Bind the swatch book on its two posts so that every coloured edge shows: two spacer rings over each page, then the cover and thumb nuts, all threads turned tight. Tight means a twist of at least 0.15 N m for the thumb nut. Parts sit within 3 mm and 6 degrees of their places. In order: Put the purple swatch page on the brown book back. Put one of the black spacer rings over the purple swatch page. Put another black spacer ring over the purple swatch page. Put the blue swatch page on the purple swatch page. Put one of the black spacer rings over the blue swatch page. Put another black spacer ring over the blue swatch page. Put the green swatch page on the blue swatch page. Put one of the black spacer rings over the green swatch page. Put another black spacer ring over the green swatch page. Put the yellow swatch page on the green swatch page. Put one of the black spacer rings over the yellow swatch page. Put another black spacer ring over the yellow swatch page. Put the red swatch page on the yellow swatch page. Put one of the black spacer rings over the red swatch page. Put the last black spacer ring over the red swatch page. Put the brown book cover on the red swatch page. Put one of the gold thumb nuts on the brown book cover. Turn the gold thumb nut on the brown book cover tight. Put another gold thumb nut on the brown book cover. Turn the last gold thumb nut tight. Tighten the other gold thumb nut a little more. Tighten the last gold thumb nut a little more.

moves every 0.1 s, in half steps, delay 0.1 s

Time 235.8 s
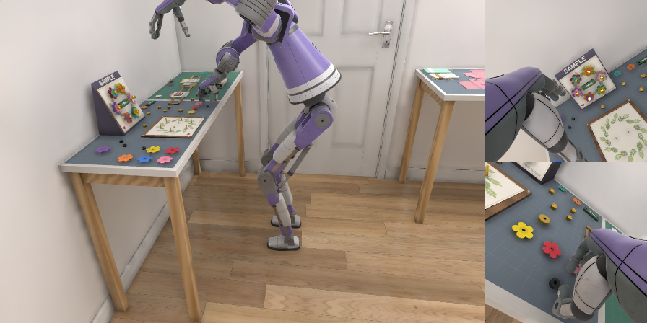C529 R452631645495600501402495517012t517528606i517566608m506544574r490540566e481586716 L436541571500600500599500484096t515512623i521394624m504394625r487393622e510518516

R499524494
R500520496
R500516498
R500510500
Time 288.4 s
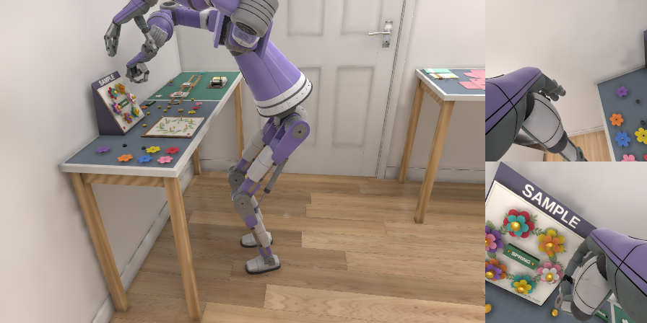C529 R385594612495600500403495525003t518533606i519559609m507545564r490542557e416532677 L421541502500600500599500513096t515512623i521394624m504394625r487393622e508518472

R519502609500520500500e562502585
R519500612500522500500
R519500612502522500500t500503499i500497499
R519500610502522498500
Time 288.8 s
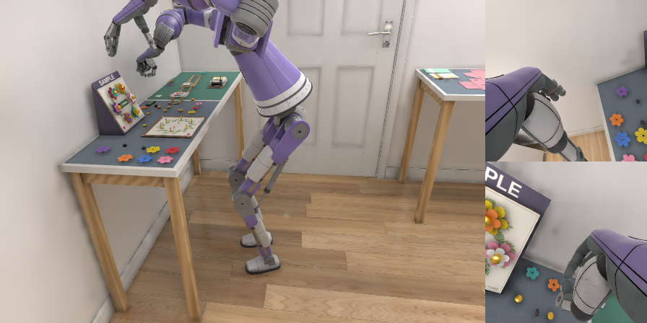C529 R389594636495600501408495540000t518535605i519554607m507545564r490542557e429533695 L421541502500600500599500513096t515512623i521394624m504394625r487393622e508518472

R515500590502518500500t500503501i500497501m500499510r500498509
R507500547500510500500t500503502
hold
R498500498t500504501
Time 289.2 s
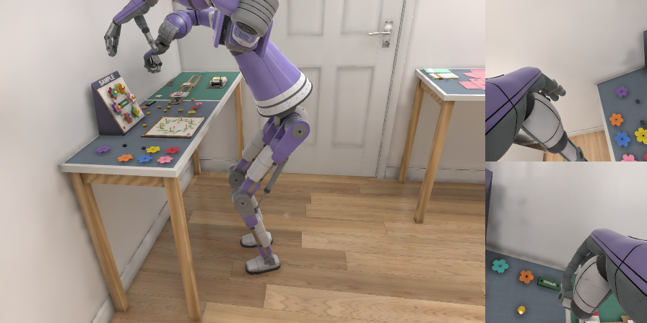C529 R392594650495600501413495549000t518538606i519552608m507543573r490540565e443537707 L421541502500600500599500513096t515512623i521394624m504394625r487393622e508518472

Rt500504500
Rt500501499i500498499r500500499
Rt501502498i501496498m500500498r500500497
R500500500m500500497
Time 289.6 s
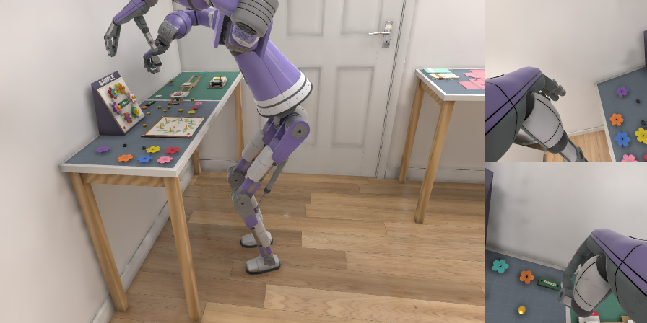C529 R391594650496600502413495549000t517540607i519552608m507544574r490540566e442537707 L421541502500600500599500513096t515512623i521394624m504394625r487393622e508518472

Rt500502499m500500497r500500497
R503502492500498500500i500498499
R507508469500490500500t500497500i500503500m499500500r499500500
R512514441500478500500t500491500i499511500m499500502r500500503
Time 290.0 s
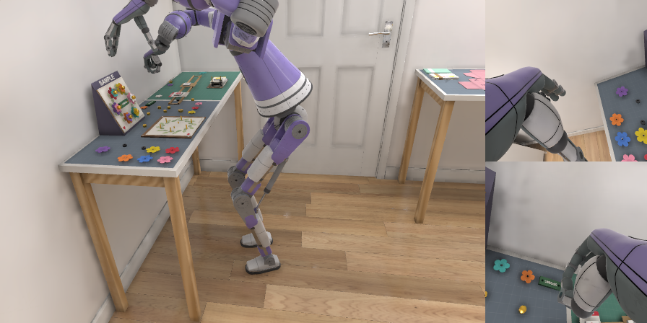C529 R392594649495600502412495548000t517540606i519551608m507544571r490540562e442537707 L421541502500600500599500513096t515512623i521394624m504394625r487393622e508518472

R517520415500470500500t500488500i498515500r500500504
R520524400500464500500m500500502e437498447
R519526393500462500500m500500502e432498435
R517526391498462500500e436506433
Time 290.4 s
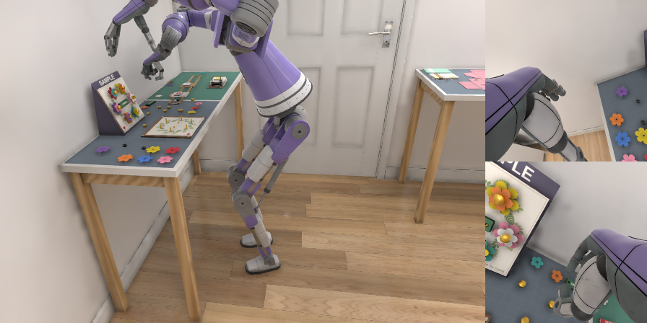C529 R395598630495600501404495526011t517528606i518566608m506544573r490540566e432537699 L421541502500600500599500513096t515512623i521394624m504394625r487393622e508518472

R513526393498462500500e441510428
R511526393500460500500e445510424
R505528390500460500500e450514420
R499526389498462500500e458514421
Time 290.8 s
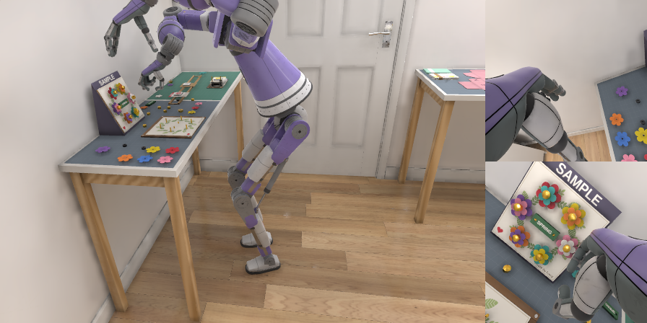C529 R398604607495600500400495498013t518527606i517567608m506544574r490540566e419538683 L421541502500600500599500513096t515512623i521394624m504394625r487393622e508518472

R493526391498462500500e464512422
R485526388498460500500e470516424
R479526393500460500500e476512425
R471524394500460500500e481512430
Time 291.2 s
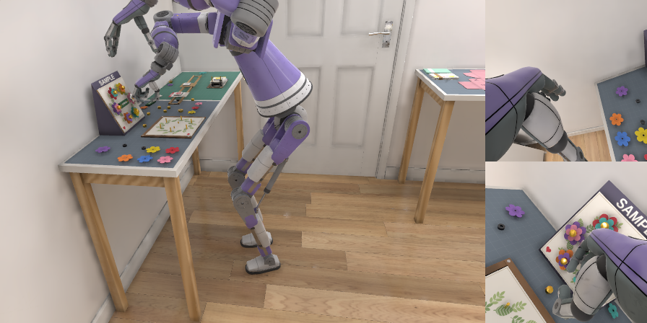C529 R396610584496600499404496471013t518527606i517567608m506544574r490540566e411541666 L421541502500600500599500513096t515512623i521394624m504394625r487393622e508518472

R462526396498460502500e485512430
R456526399498462502500
R454530401498462500500
R454534403498462500500
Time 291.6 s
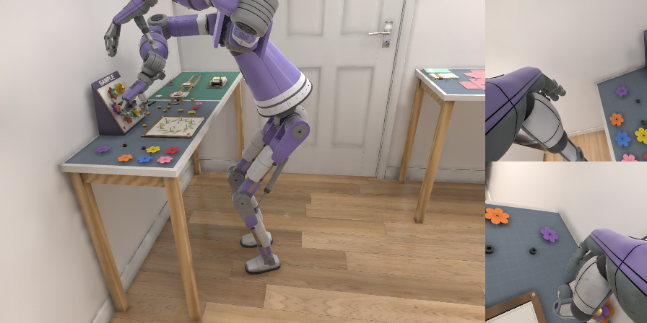C529 R390615565496600498415496448013t518527606i517567608m506544574r490540566e407543651 L421541502500600500599500513096t515512623i521394624m504394625r487393622e508518472

R455544409498462502500e500524424
R460556421498464502500e505528430
R471556451498476502500e507532450
R484550476498488502500
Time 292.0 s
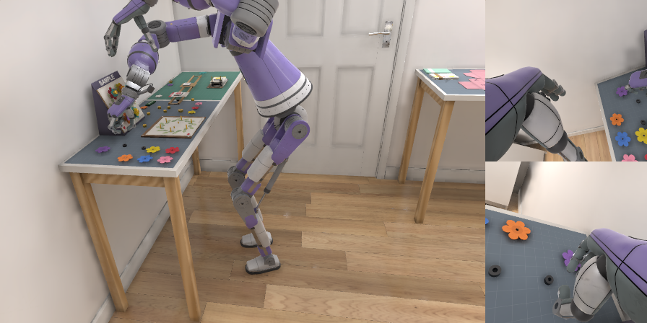C529 R381625544497600497434496425013t518527606i517567608m506544574r490540566e407548635 L421541502500600500599500513096t515512623i521394624m504394625r487393622e508518472

R493530493
R496510500500498500500
hold
hold
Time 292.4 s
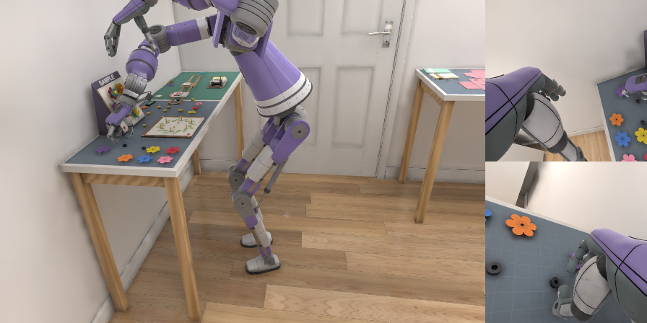C529 R380630542497600497436496423013t518527606i517567608m506544574r490540566e408553631 L421541502500600500599500513096t515512623i521394624m504394625r487393622e508518472

hold
R502508496
R507516493
R509522493
R507524495
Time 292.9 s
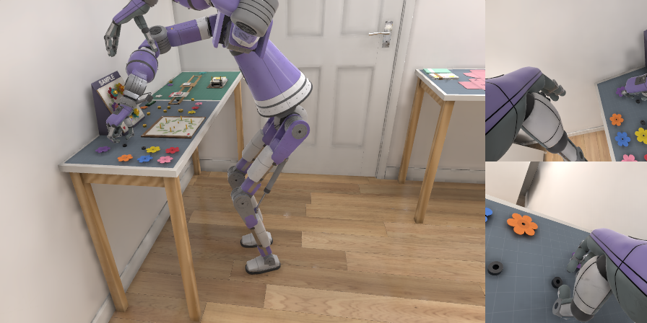C529 R380632542497600497436496423013t518527606i517567608m506544574r490540566e409554630 L421541502500600500599500513096t515512623i521394624m504394625r487393622e508518472

R502522498
R500518500
hold
hold
